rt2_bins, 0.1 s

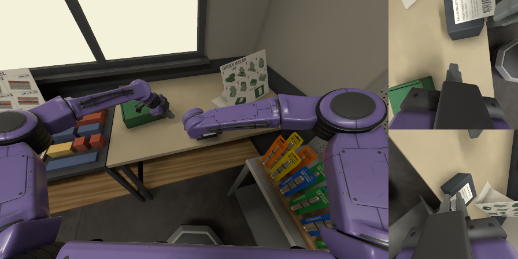R 550 8 932, 58 1 -81, 81 0 58, 16. L 633 136 930, 23 -44 -87, -97 1 -26, 0. Base. Head 2 50. Camera 127 3 1425, 65 2 -76, 3 -100 0

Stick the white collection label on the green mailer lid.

0 124 118 128 128 120 135 152 128 128 128 128 128 128 255 128 128 128 128 128
